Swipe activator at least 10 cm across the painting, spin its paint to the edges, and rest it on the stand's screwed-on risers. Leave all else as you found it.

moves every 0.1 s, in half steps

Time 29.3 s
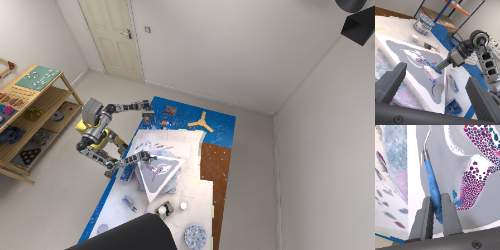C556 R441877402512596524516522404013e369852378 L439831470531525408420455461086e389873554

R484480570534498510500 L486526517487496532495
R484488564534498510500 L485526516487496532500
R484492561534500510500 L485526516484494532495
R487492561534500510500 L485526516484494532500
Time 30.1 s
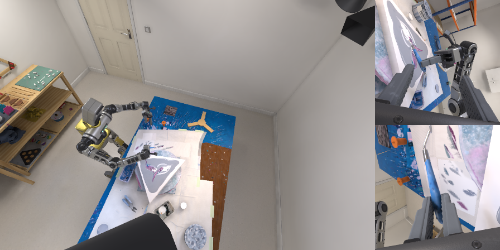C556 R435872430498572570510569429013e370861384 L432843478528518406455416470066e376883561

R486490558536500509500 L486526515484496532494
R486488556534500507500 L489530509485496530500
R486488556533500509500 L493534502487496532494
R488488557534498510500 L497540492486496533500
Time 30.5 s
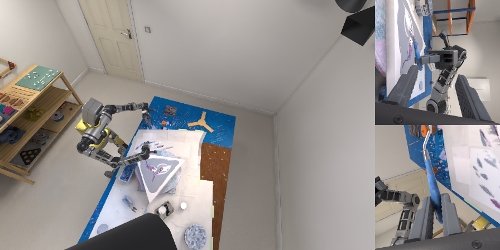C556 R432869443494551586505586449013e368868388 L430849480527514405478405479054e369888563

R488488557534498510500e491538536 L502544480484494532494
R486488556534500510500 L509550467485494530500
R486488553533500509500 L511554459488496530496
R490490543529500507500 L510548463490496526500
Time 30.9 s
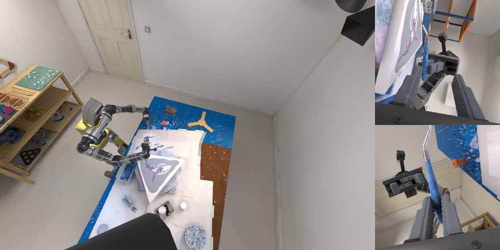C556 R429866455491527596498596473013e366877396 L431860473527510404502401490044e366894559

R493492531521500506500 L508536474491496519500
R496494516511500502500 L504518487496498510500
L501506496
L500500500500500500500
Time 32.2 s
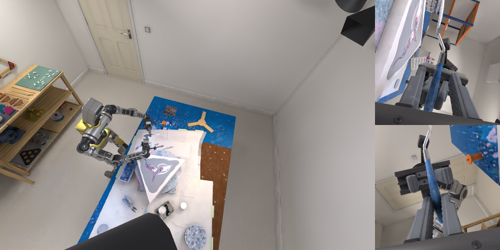C556 R427865459490517598496598483013e365880399 L436866458528509404511401494034e371897549

hold
L500500500500500500473
hold
hold
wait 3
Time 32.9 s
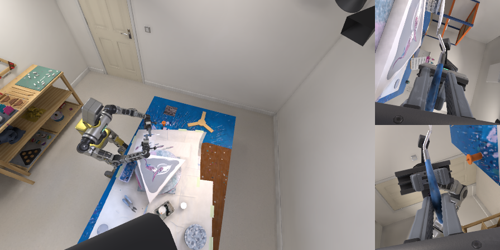C556 R427865459490517598496598483013e365880399 L436866458528509404511401494011e371897549

hold
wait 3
R500500500497500500523
hold
R500500500500500500500
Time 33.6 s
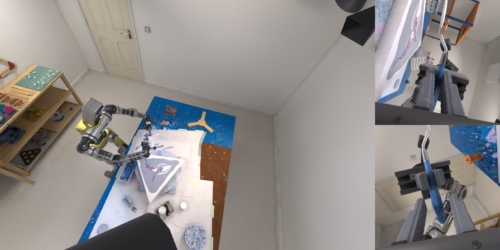C556 R427865459490518598496598482036e365880398 L436866458528509404511401494010e371897549

hold
R500500500500500500500
R501500499493500496500
R501498496483502492500
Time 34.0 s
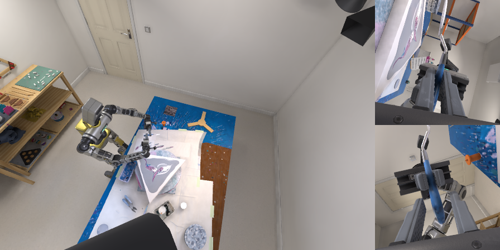C556 R427865459490520598497598480036e365880398 L436866458528509404511401494010e371897549

R500496492476502488500
R500496489473502485500
R500496492470502485500
R500496494468502484500
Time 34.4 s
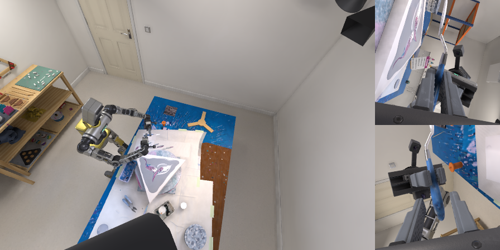C556 R427865457495540592506592461036e367875394 L436866458528509404511401494010e371897549

R500496494468502484500
R500494494470502485500
R498494496470502485500
R499496499468502484500
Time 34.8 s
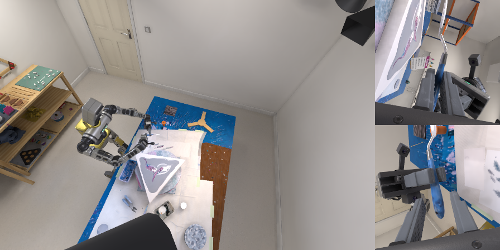C556 R427863456502560580516578440036e369869392 L436866458528509404511401494010e371897549

R500498500468502484500e509478503
R499498501468502484500
R497498503470502485500
R499498501470502485500
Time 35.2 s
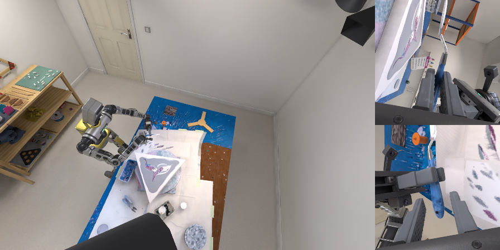C556 R427863457512577563523559423036e371864392 L436866458528509404511401494010e371897549

R499498501470502485500
R497500503468502484500
R499500504468504484500
R500498503470502483500e509466503
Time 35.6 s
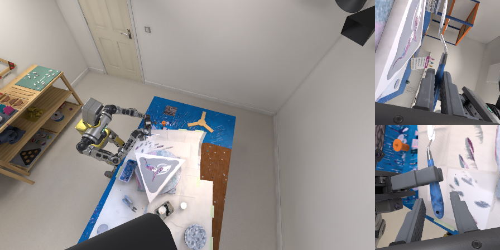C556 R427863457523588542527536411036e373858393 L436866458528509404511401494010e371897549

R499498501470502485500e507460498
R499500501471502487500
R497500503476502488500
R497500503481502491500e503476503
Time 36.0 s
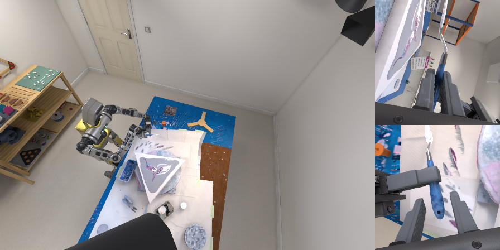C556 R426863458533592523528513405036e374851394 L436866458528509404511401494010e371897549

R500500500490500496500
R501500499
R500500500500500500500
hold
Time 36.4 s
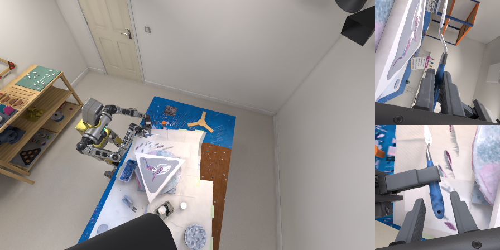C556 R426863458535592518528508404036e375848394 L436866458528509404511401494010e371897549

R501502501500500500496
R504514504
R507526507501498499500
R504520504
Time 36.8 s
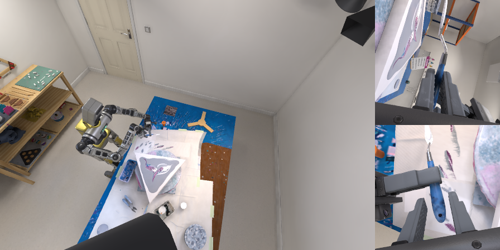C556 R427866459535592519529508405032e375850394 L436866458528509404511401494010e371897549

hold
hold
R500500500500500500478
hold
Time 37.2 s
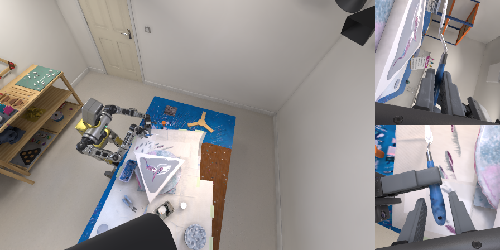C556 R427866459536591519529509405019e374850394 L436866458528509404511401494010e371897549

hold
hold
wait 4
R503498500500502500500 L500500500500500500530
L499500504500500500532
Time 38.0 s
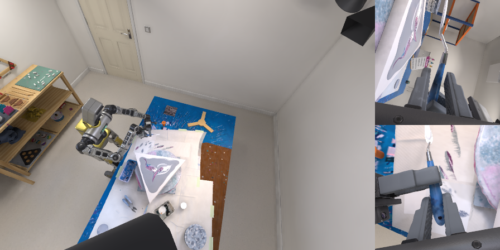C556 R428866458536592519528509404017e375850394 L436866458528509404511401494037e371897549

L492498526
R501500496 L486494550500500497506e473500529
R508502474 L480486563504502490500e469494536
R515504449500500503500 L478478562508504483505e474486539
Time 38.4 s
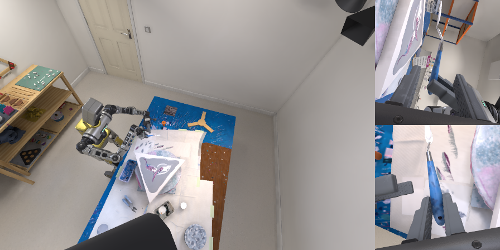C556 R429866455536592519528509404017e374850393 L433864469528509404506400492053e366896555

R520506423499502504500 L484470537512504476500e494482527
R525506406496504504500 L491466513513504471505
R529506399494504503500 L494466500515506470500
R529504399493504504500 L496466499516506468506
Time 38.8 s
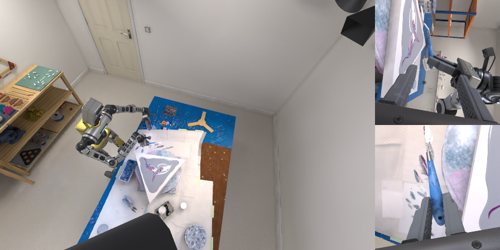C556 R435868434533593515525507403017e371850382 L430856472527513405484403482064e368892559

R528510400493506504500 L496464499514504467500
R526516401493506504500 L494464500513506468505
R526524401495504506500 L496466499515506470500
R526528404496504504500 L496466499516504468505
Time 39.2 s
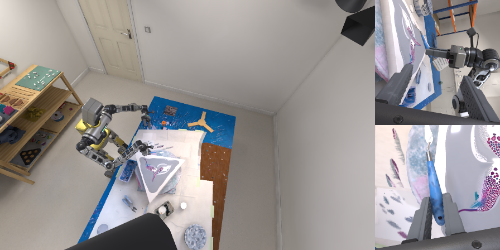C556 R441872412529595510522504402017e368849375 L429849472527518405460412472074e373887560

R525536406496504502500 L496466499514504467500
R526540407496502502500 L494466500513506468506
R526540407496502502500 L496466499515506470500
R525538411496502502500 L496466499515506470505
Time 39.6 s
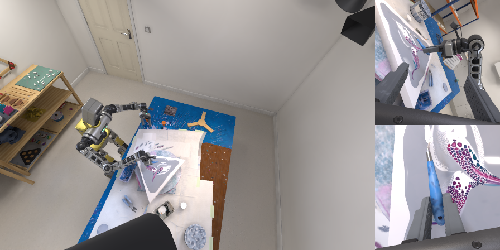C556 R446880392528596507520501402017e365850370 L428841472528521406439428466085e378881561

R520532426497502503500 L494466500516506468500
R515524446499502501500 L496464499514504467506
R509512473497502500500 L496464499513504468500
R503504491 L494464500515506470505
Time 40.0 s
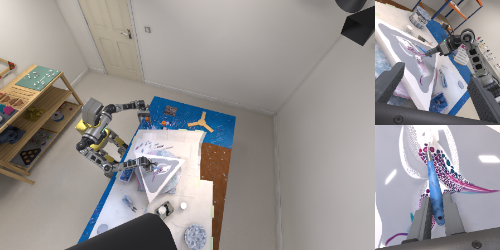C556 R449885382527596505519500402017e365850370 L427833472530525408423450461096e383875560

R500498500 L496466502515506470500
L497466500513506468505
L496466499514506467500
L496464499516504468506
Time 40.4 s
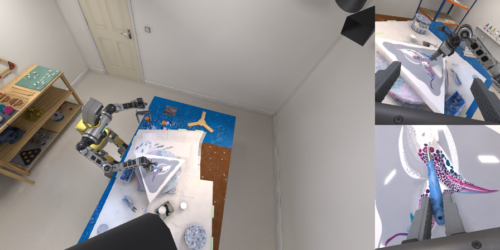C556 R449885382527596505518500402017e365850370 L426826472532528410412475461107e387869559

L496464499515504470500
L496466499513506471503
L497472500510504474500
L497480500509502481500
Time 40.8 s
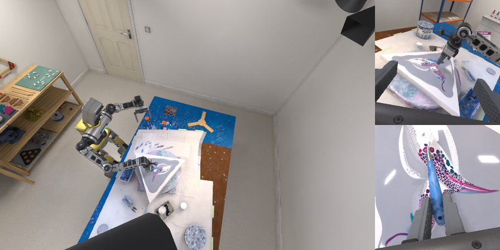C556 R449885382527596505518500402017e365850370 L426819471536529411408497462110e391863558

L500488500504502490500
L500496500
L500500500500500500500
hold
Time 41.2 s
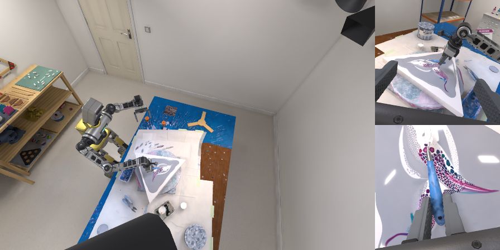C556 R449885382527596505518500402017e365850370 L426818471536529411407501463110e391862558

hold
R497510500
R493520499
R487526496501498499500
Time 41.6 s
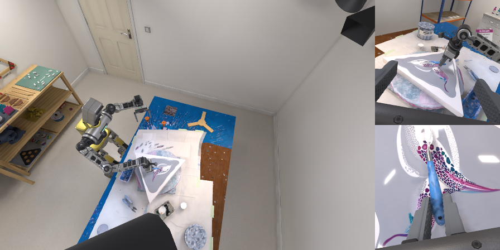C556 R448888382527596505519500402017e364851369 L426818471536529411407500462110e391862558

R483526495
R473520494
R463510493
R453504492
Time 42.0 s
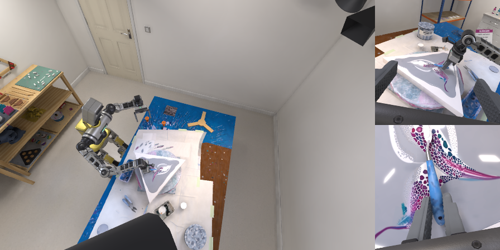C556 R441891380528596505519500402017e359856363 L426818471536529411407500463110e391862558

R446500491e459522462
R443500491
R443500488
R443500488
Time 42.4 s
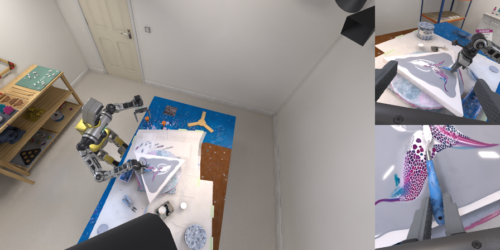C556 R429891378528596506519500402017e349860354 L426818471536529411407500463110e392862558

R444500489
R443502491
R442500489
R443500488
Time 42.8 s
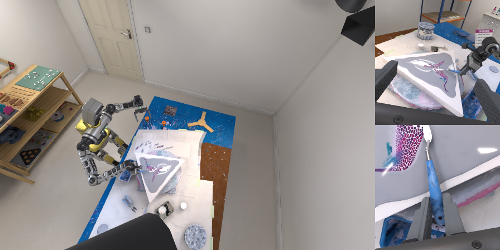C556 R416891375528596506519500402017e338861347 L426818471536529411407500463110e392862558

R444500489
R444498489
R444494489
R447474489
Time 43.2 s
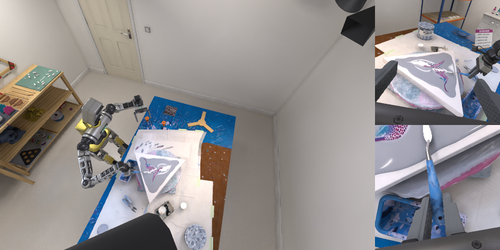C556 R403890373528596506519500402017e327861342 L426818471536529411407500463110e392862558

R450456489
R460454493
R472466495
R486482498
